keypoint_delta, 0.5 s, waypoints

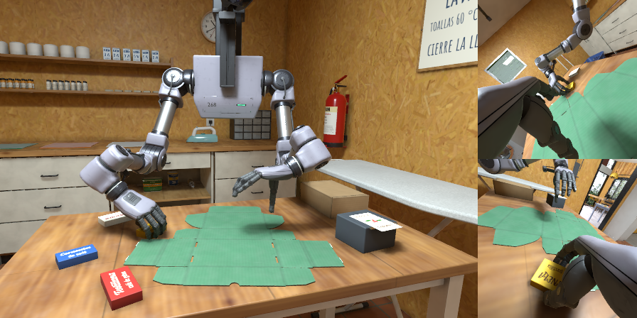R -256 360 831, 18 94 30, 93 -6 -37, 54, tips 15 10 124, 23 80 126, 5 79 125, -14 78 122, -33 73 109. L 48 269 823, -40 91 -13, 91 40 -4, 96, tips 15 12 123, 26 -105 124, 5 -106 125, -16 -106 122, -40 -102 103. Base. Camera 380, 0 17 98, 100 -2 0

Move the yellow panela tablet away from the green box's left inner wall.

R500501501516498493482501506t500514499i500493499m500497499r500496500l499501500 L500500500m500500500 B500500500
